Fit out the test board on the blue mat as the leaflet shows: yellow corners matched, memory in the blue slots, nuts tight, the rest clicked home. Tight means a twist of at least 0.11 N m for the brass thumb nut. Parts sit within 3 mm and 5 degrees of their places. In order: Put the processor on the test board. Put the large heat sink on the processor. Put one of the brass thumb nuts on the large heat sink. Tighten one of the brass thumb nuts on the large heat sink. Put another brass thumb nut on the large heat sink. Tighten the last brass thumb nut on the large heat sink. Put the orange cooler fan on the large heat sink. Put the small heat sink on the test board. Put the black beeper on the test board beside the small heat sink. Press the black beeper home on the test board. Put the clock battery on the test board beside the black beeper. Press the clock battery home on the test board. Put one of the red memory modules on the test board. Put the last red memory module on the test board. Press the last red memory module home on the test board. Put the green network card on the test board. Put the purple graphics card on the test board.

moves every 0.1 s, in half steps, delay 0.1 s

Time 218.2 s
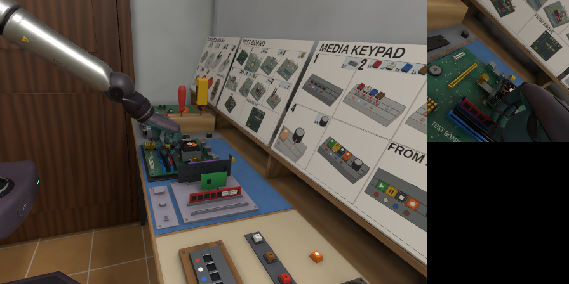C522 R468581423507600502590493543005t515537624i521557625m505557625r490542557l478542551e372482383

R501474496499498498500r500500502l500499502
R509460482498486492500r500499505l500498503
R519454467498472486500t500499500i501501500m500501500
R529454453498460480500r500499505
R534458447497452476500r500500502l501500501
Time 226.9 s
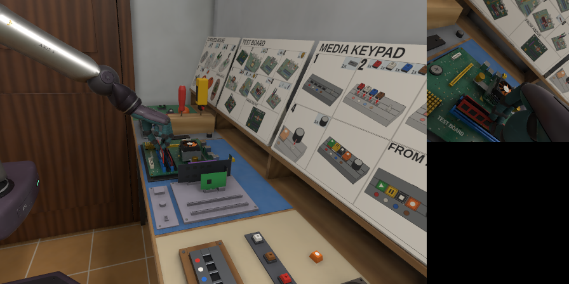C522 R463576421514599497592488536000t515540624i523554625m507553625r490543556l478542551e363482377

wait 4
R501500496
Rm498488493
hold
hold
hold
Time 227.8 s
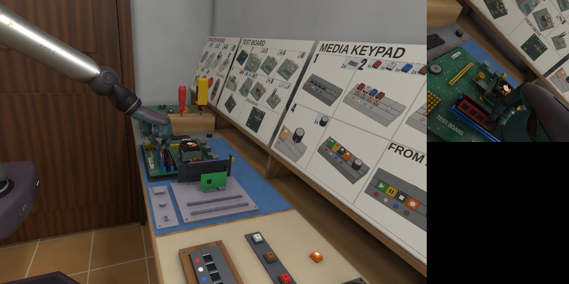C522 R463577421514599497592488536000t515540624i523554625m508553625r490543556l478542551e364482377

R497502499500498500500
R497508499500496500500
R497510499
R497512499
R497510499
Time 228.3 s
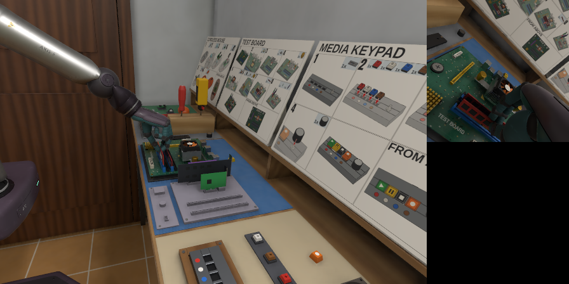C522 R463578421514599497592488538000t515540624i523554625m508552625r490543556l478542551e364482377

R497508499
R498504501
R498502501502500499500
R500502500504500499500
R499502498506500500500
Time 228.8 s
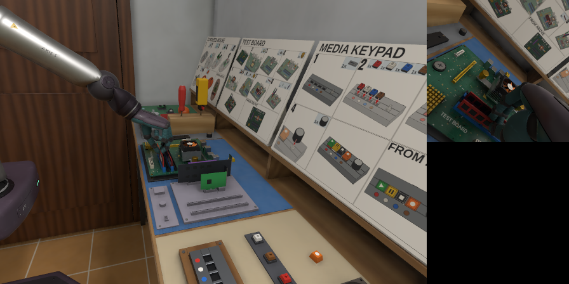C522 R462579421515599497592487538000t515540624i523553625m508552625r490543556l478542551e365482377

R501504496507500502500
R500506494509500503500
R500506494509500503500
R500506494509500501500
R501504496
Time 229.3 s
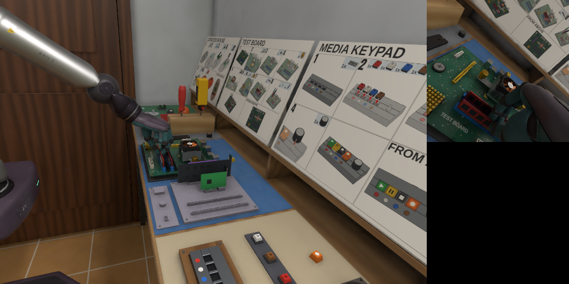C522 R463581420513599503592487537000t515540624i523553625m508553625r490543556l478542551e366482376

R499502498503500501500
R499500498
hold
hold
hold
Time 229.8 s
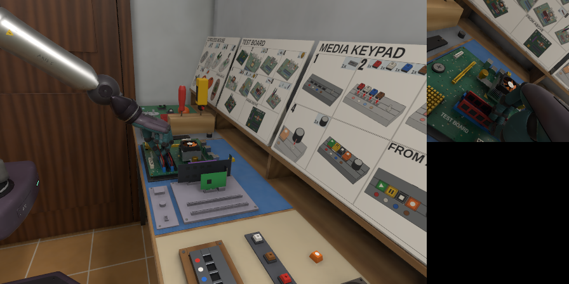C522 R463581420512599504592487537000t515540624i523554625m507553625r490543556l478542551e367482375

Rt500510497i500496499m498494497
Rt500499500i500499500m500499500
Rt500498500i500502500m501502500
Rt500496500i500504500m501504500
Ri500504500
hold
Rm500503500
hold
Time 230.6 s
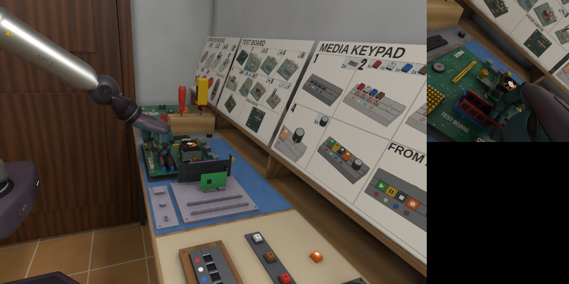C522 R463581420512599504592487537007t515535624i524558625m508556625r490543556l478542551e367482375

R499492498t500501500
R499482498m500503501
R496474499499502504500
R489474497497506516500t500499500r500500503l500500502
R487482498494508521500m499500500r500498506l501498505
R486496496494506521500r500499504l500499503
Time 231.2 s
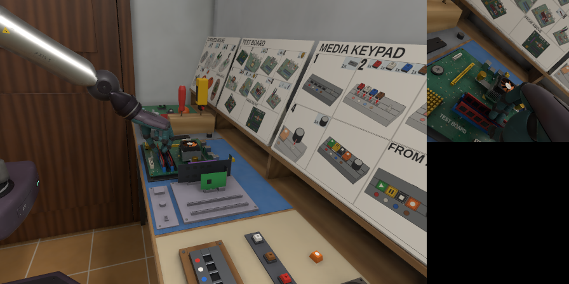C522 R462578420508600503593491535008t515535624i524558625m508559625r490543558l478542553e364482376

R491508497496504514500r500498505l501498505
R495516497
R497518499r500498503
R497522499i500501500r500500502l500500502
R495524497l500500501
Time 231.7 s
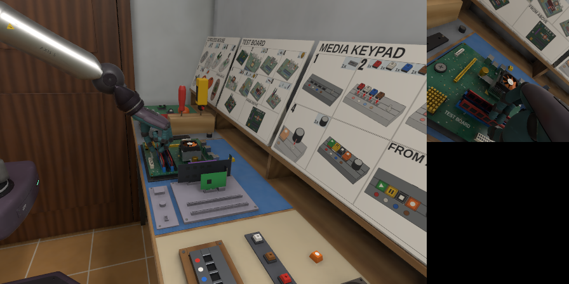C522 R460578420501600501594499533008t515535624i523557625m507558625r490540564l479539558e366482376

R495524497i501503501m500502501
R494516495i501504502m500503502
R492510496m500504502
R492500496i501505502
R495492497i501505502m500504502
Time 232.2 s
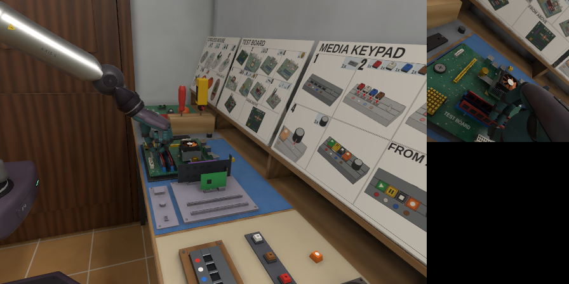C522 R461578420502600501594498533007t515535624i523556625m506557624r490540565l479539559e366482375

R497482497i501505502
R499474498i501504501m500502501
R499474498i500499499m500499500
R497482499i499497499m500498499
Rr500500501
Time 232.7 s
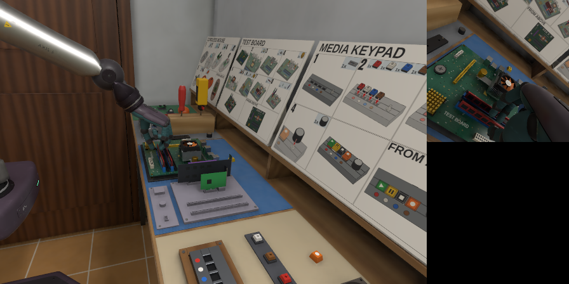C522 R460575420500600500594500533011t515535624i524562626m506561626r490540565l479539559e363482376

hold
hold
R503494495499494498500
R510490491500488494500
R517484482500476487500
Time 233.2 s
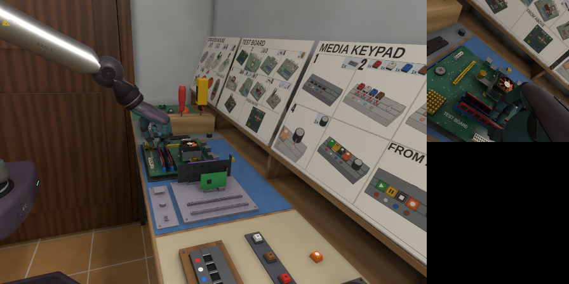C522 R460574420501600500594499534009t515535624i523559626m506559625r490540566l479539559e363482376

R526482475500468481500
R530480469500460475500
R535480464498456473500
R539480463498452473500
R542482460496448474500t500499500i500501500m500501500e535502464
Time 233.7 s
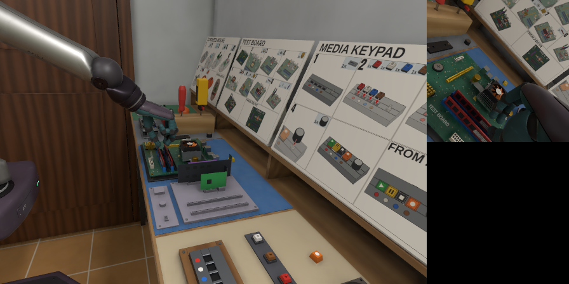C522 R466570415514599502582487556009t515535624i523559626m506559625r490540566l479539559e362482376

R551482455494440475500
R561484447490432476500
R568488443483424480500
R571494440480422483500
R572500437477422486500
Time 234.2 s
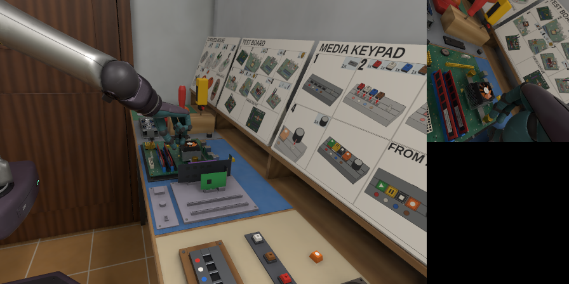C522 R479567405528596505545482587011t515534624i523560626m506560625r490540566l479539559e374484365

R572504435479422488500t500499500
R574508435484422490500
R574510435489422491500i500501500m500501500
R571514438494424494500
R560516445496432495500
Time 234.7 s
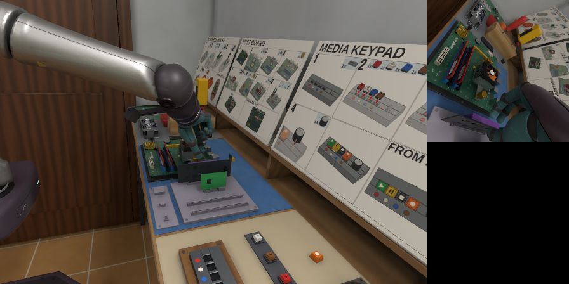C522 R494568393532594511490491599012t515533624i523560626m506560625r490540566l479539559e398496348

R540522462497454499500
R521522479497474499500
R506516492
hold
R498500501500500500500
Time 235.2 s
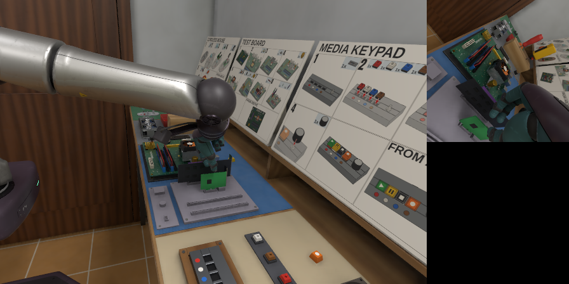C522 R501572387529594518464493593013t515533624i523561626m506561625r490540566l479539559e413509343

hold
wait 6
R496512501
R496524499502502499500
R497538499
R497540499
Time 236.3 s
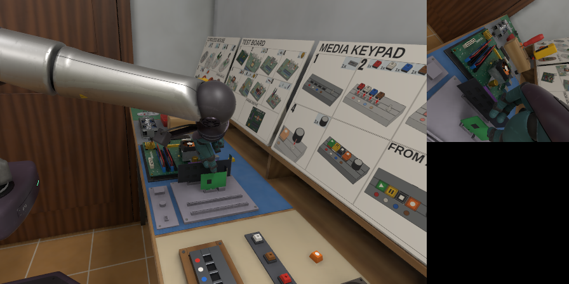C522 R501574387529594518464493593013t515533624i523561626m506561625r490540566l479539559e414509343

R498530501
R498518501
hold
hold
hold
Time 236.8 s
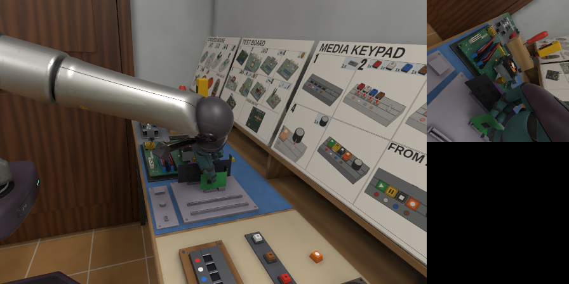C522 R501579387530594519465492593013t515533624i523561626m506561625r490540566l479539559e414511341

Rt500505500i500494500m500495500
hold
Rt500505500i500493500m500495500
Rt500505500i500494500m500495500
Rt500505500i500495499m500495500
Rt500503499m500499499r500500499
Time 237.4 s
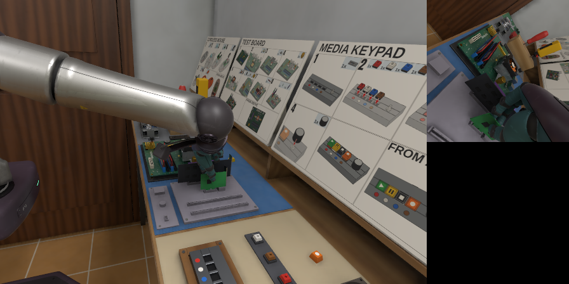C522 R501580387530594519465492593001t515538625i524554626m506555626r490540566l479539559e415511341

R498494501t501511495i499495497m499497497r500500498l500500498
R498484501t502519491i498492496m499493495r500500497l501500497
R498470501t503521491i497490495m499492495r500500497
R498462501t503519492i497490496m500491496r500500497l501501497
R497466499r500500497
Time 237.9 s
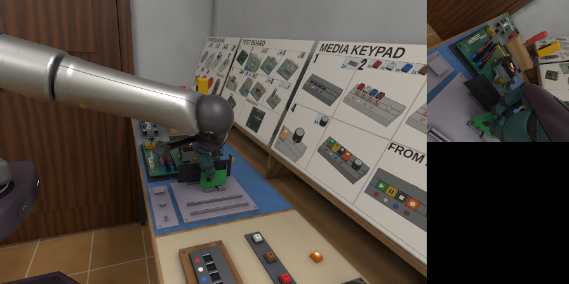C522 R501577387530594519465492593000t515541623i524552625m506553624r490540563l479539557e414510342

Rr500500497l500500498
Rr500500497l500500498
R498496501
Rr500501497l500501498
hold
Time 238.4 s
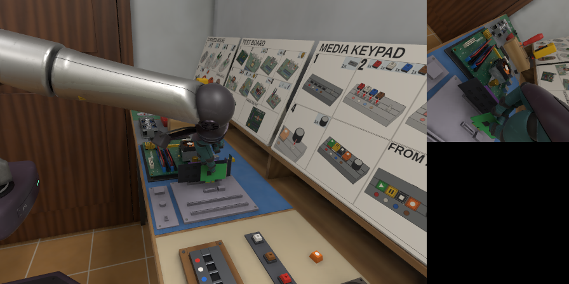C522 R501574387530594519465492593000t515541624i524552625m507553625r490540559l479540553e413510342

R498496501
R498486501r500501499l500501499
R496468501
R495440506
R492418515502500499500m498491495r499501499
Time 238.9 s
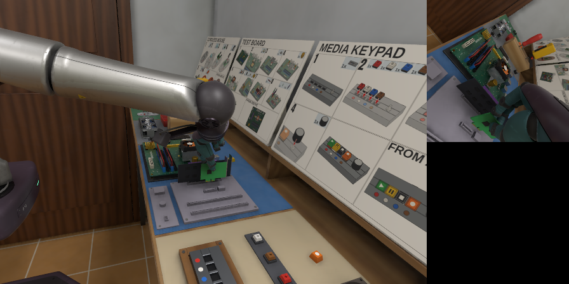C522 R501572387529594519465492593000t515541624i524552625m507553625r490542557l478541551e413509343

R485424547504500499500
R475444579
R467472609504500501500
R463488623504500501500
R463496627506500500500
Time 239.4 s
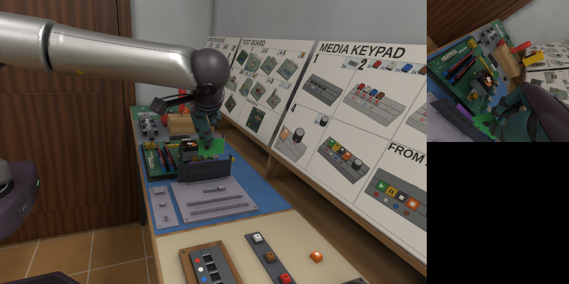C522 R498559397530593520465491593000t515541624i524552625m505553625r490542556l478542551e410504347

R461498628
R461498628504502499500
R459498628504502499500
R461498628506502498500
R461500628
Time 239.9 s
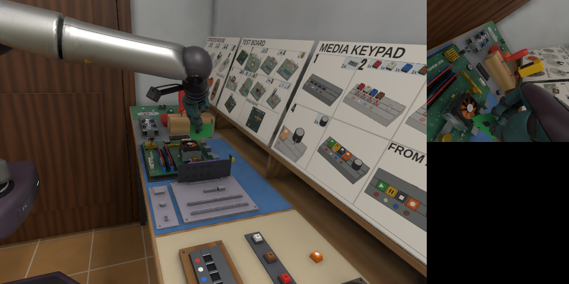C522 R490559424530593523465488593000t515541624i524552625m505553625r490542556l478542551e407499355

R463508627506500500500
R462518625
R464538618506500500500
R465554609
R470562591
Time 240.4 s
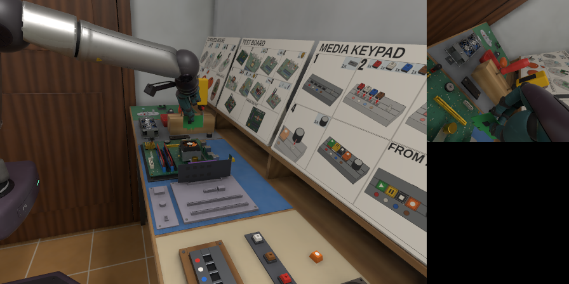C522 R482563452530592526466485593000t515541624i524552625m505553625r490542556l478542551e411499365

R477560572504500499500
R485550545
R490540522
R495524506t502519492r500501500
hold
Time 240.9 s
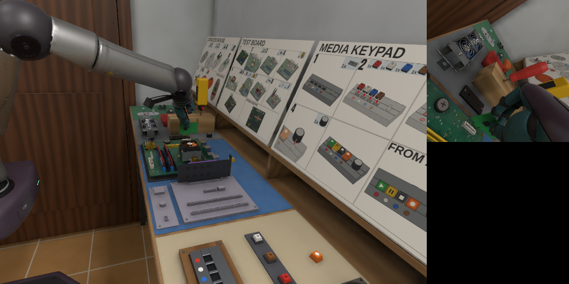C522 R478574465530591528466483592000t515541624i524552625m505553625r490542556l478542551e415502368

R499502498
hold
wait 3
R499498496
hold
hold
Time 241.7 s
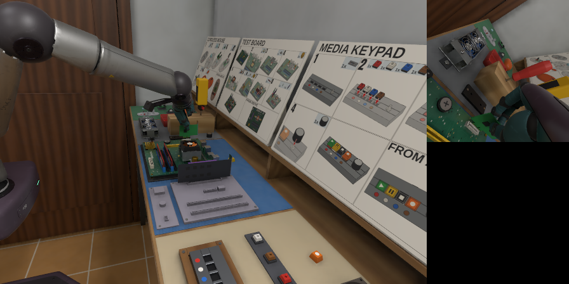C522 R478575465530591528466483592000t514541624i524552625m505553625r490543556l478542551e416502368

R499498498
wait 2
R499504498
R500508500498500501500
R500510500
R500510500
R497508499i497489495
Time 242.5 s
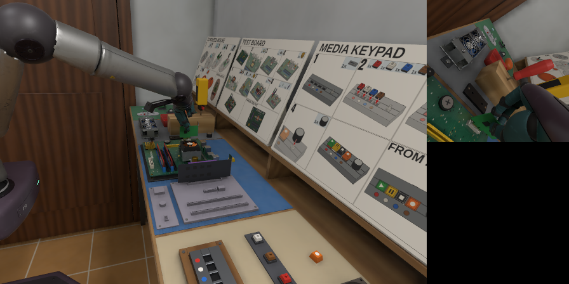C522 R479576464530591527466483592000t514541624i524552625m505553625r490543556l478542551e416503368

R497508499
hold
hold
R499508498t503523490i497487494m500490494
R499516498t505534481i495481490m500484490
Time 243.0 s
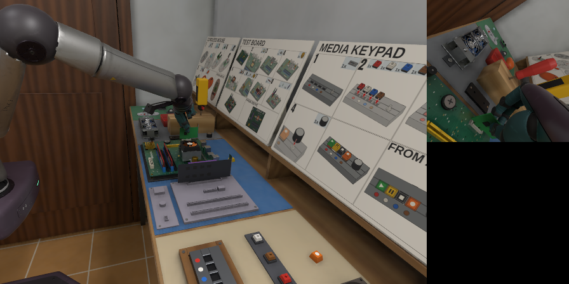C522 R478578465530591527466484592000t514541624i524551625m505553624r490543556l478542551e417503368

R499522498t505536480i495480490m499483490
R497526497t506536479
R499524498m499483490
R499524498499498503500
R499516498
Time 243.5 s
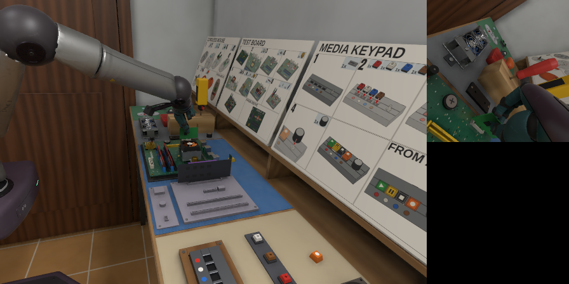C522 R478578464530591528466483592000t513542623i522551625m506553624r490543556l478542551e417504367

R499510498
R500500500
R500494500
R500492500
hold
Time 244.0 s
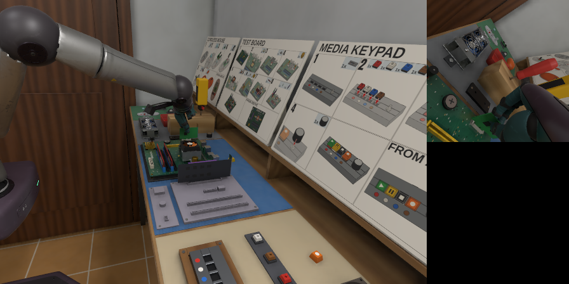C522 R478578464529592527465483592000t514542623i522552625m506553624r490543556l478542551e417504368

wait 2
Rt503520491i498490495m499491495
Rt499500500i500499500m500499500
Rt500498500i500502500m500502500
R499496498t500497500i500504500m500504500
Rt500495500i500508500m500507500r500499502l500499501e495496506
Rt501493500i501508500r500500504l500499503
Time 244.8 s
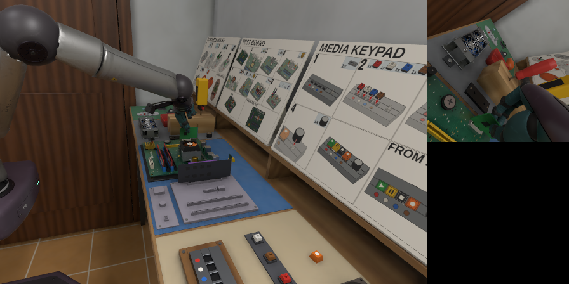C522 R479577465529592527465483592001t514538624i522554625m506555625r490543556l478542551e417504368

Rt501496500i501505500r500499504
Rt501498501i501501500r500499503l501499506
R497492499r500497504
R499478498r500498504l501499504
R504466480i500501500m500501500
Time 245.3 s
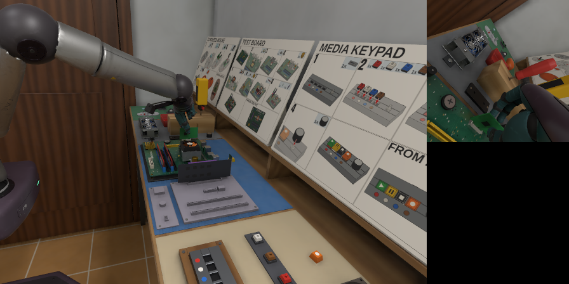C522 R478577464529592527465483592013t515532624i524561625m506561625r490541562l478540557e416503369

R511462448497500499500r500500502
R522466411496500499500t500498500i500502500m500501500l500500501
R528474384496500499500i500501500m500501500r500500502
R534482368494500500500t500498500i500501500m500502500
R534488363494500500500i500501500
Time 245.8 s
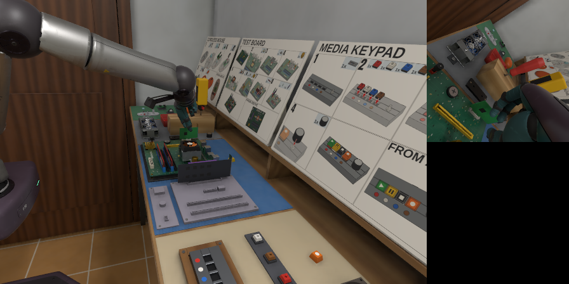C522 R481571453529592526465485592016t515531625i524563625m506562625r490540566l478539560e412500364

R536488361494500500500t500498500i500502500m500502500
R534488361494500500500
R536488361494500500500t500498500i500502500m500502500
R534490361492500500500
R534490363t500498500i500502500m500502500
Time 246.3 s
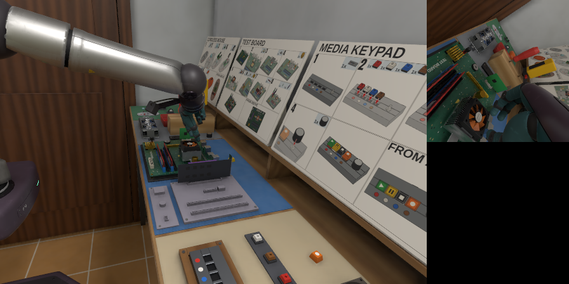C522 R489568425530593522465489593021t515529625i524565625m506565625r490540566l478539560e409501354

R533490366494500500500
R528496388494500500500
R518508425
R507514462
R502512487
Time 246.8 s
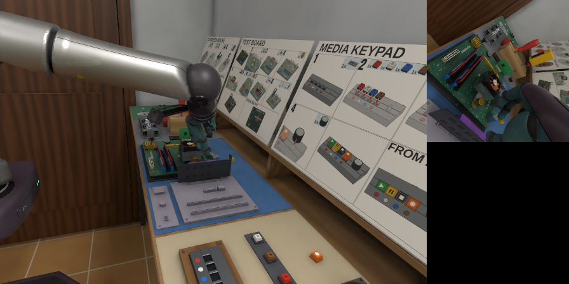C522 R496568400530594518465493593025t514527625i524567625m506567625r490540566l478539560e409504347

hold
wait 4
R496498501
hold
hold
hold
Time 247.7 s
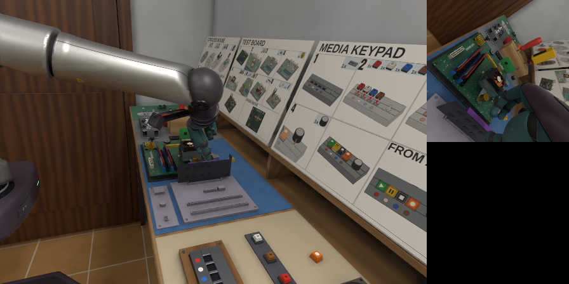C522 R497569398530594518465494593025t514527625i524567625m506567625r490540566l478539560e410504347

R499508498
R499518498
R499532498
R499538498
R497534499
R499526498
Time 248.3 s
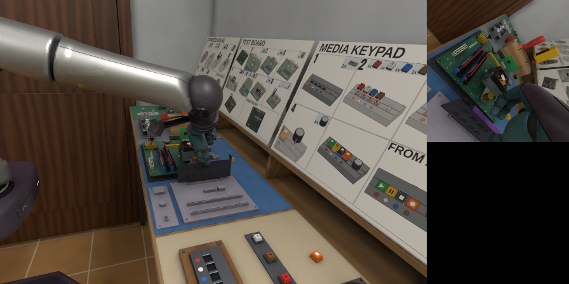C522 R497574398530594518465494593025t514527625i524567625m506567625r490540566l478539560e411506346

R498514501
R498508501
hold
hold
Rt501507500i500495500m500495500
